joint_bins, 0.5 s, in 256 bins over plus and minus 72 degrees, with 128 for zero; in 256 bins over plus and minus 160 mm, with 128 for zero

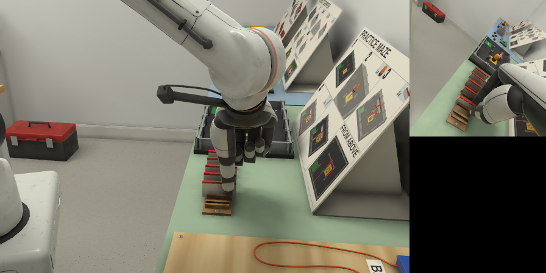R joints 24 11 114 20 77 -137, 509 -54 44, 0 0 -100, 34 94 0, 0, tips 21 55 178, 23 78 179, 9 62 105, -14 57 94, -31 56 84. Torso joints 377. Camera 297 -704 442, 23 88 -41, 97 -24 1

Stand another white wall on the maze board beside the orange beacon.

126 118 126 123 131 144 0 129 140 123 130 117 123 128 129 122 128 128 122 129 129 123 128
